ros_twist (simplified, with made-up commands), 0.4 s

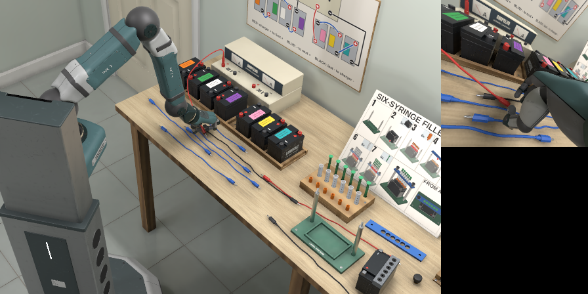R 465 -336 800, 20 9 -97, 51 -86 3, 12, tips 17 28 106, 17 66 107, 6 44 74. Base. Camera -1095 -720 2226, 71 15 -68, 22 -98 2

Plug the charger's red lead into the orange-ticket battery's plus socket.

twist: {linear: {x: 0.000, y: 0.001, z: -0.002}, angular: {x: 0.00, y: 0.00, z: 0.00}}
gripper: {position: 0.008}
thumb: {thumb_x: 0.000, thumb_y: 0.005, thumb_z: -0.001}
index: {index_x: 0.000, index_y: -0.004, index_z: -0.001}
middle: {middle_x: 0.000, middle_y: 0.000, middle_z: 0.000}
cmd_vel: {linear: {x: 0.000, y: 0.000}, angular: {z: 0.000}}
